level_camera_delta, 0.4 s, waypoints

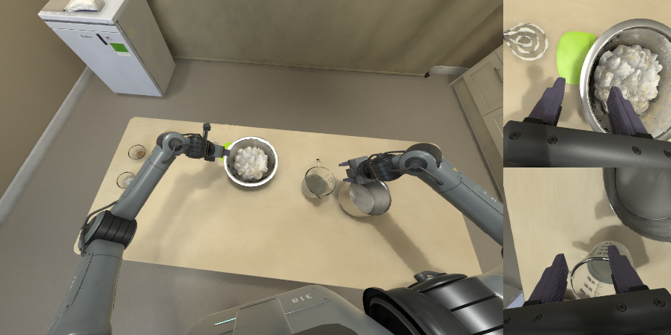R 402 677 243, -4 96 28, 24 28 -93, 55. L -141 701 352, 25 89 37, 95 -15 -27, 58. Base. Camera 1613, 0 93 36, 100 0 0

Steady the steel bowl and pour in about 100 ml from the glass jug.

R480501517491467494500 L500500500 B500500500
